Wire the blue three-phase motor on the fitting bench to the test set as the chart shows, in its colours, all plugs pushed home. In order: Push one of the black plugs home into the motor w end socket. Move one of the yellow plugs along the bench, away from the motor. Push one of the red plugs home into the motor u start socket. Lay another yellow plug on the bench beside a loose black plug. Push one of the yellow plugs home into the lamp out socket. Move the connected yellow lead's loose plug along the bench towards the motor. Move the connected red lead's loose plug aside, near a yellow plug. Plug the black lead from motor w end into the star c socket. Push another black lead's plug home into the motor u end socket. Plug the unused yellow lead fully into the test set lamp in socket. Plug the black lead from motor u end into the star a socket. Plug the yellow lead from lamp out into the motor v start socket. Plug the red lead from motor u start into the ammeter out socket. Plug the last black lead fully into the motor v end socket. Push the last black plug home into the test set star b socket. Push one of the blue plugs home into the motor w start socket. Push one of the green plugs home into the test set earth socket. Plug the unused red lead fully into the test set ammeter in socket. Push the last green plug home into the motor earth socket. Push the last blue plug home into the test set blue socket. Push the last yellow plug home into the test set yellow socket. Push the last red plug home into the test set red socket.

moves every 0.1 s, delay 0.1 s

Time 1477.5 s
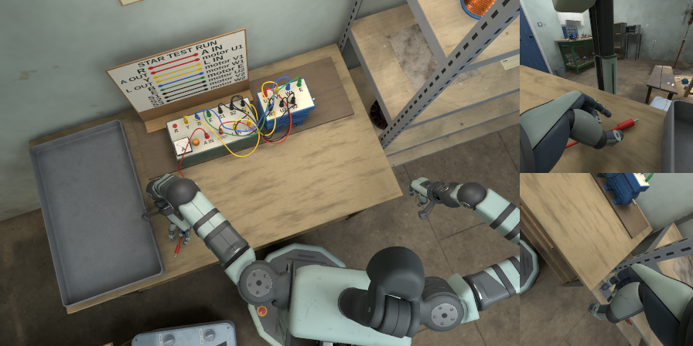C577 R624825304513594469461533586017t513518604i513560605m505536563r492534556e672742255 L429854272481571432404500528017t512481605i513440606m505464562r492466556e449762294

hold
Lt500497500i500502500
L499501494500499501500t500496499i500504499
L498503489500498501500t501491498i501509498m500500498r500500498
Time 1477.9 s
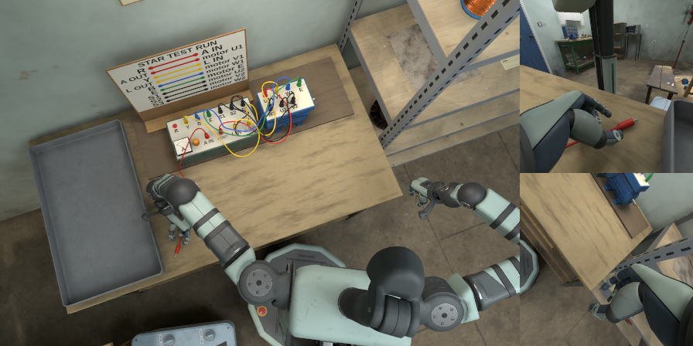C577 R624825304513594469461533586017t513518604i513560605m505536563r492534556e672742255 L429855272480571432404500527015t512480605i513441606m505464562r492466556e449762294

L498506488500498500500t500499500i500501500m501500500r499500500
L498508490500498500500m500500501r499500500
L498509493i499497501m500500501r500500501
L499508496
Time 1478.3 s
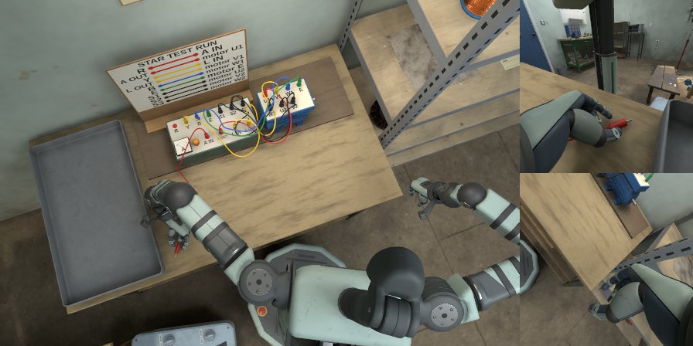C577 R624825304513594469461533586017t513518604i513560605m505536563r492534556e672742255 L428858267482570431403499524011t513477604i513443605m505464562r491466555e447765292

L501505498t500501500
hold
hold
hold
